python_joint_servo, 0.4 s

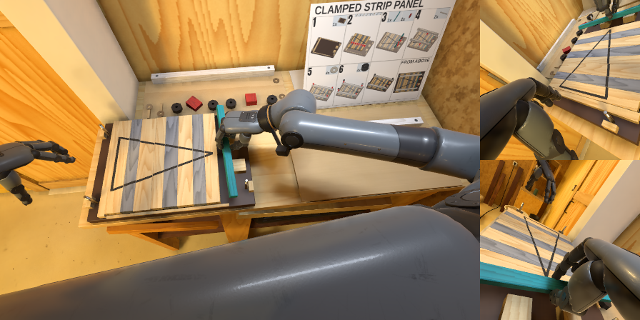R joints 21 63 -53 128 64 -29 -7, 434 -45 80, 3 32 -95, 43 85 30, 5, tips 15 31 123, 25 60 124, 6 45 63, -14 43 56. L joints -25 48 22 131 73 -74 -27, 401 378 138, 1 0 -100, -78 62 -1, 96, tips 17 13 122, 29 -106 123, 6 -107 125, -18 -107 121. Torso joints 780. Base. Head -12 63. Camera 112 -13 625, 44 -9 -89, -21 -98 0
right.servo_j([0.363, 1.097, -0.921, 2.231, 1.126, -0.506, -0.126])
right.gripper.move(0.005)
right.move_thumb(0.015, 0.031, 0.123)
right.move_index(0.025, 0.060, 0.124)
right.move_middle(0.006, 0.045, 0.063)
right.move_ring(-0.014, 0.043, 0.056)
left.servo_j([-0.443, 0.834, 0.387, 2.293, 1.275, -1.289, -0.466])
left.gripper.move(0.096)
left.move_thumb(0.017, 0.013, 0.122)
left.move_index(0.029, -0.106, 0.123)
left.move_middle(0.006, -0.107, 0.125)
left.move_ring(-0.018, -0.107, 0.121)
torso.move(0.780)
base.move(0.000, 0.000, 0.000)
head.move(-0.209, 1.102)

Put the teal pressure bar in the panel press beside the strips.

right.servo_j([0.322, 1.066, -0.923, 2.216, 1.042, -0.504, -0.072])
right.gripper.move(0.000)
right.move_thumb(0.021, 0.055, 0.114)
right.move_index(0.023, 0.036, 0.114)
right.move_ring(-0.013, 0.043, 0.056)
left.servo_j([-0.444, 0.833, 0.388, 2.294, 1.275, -1.289, -0.466])
head.move(-0.211, 1.099)
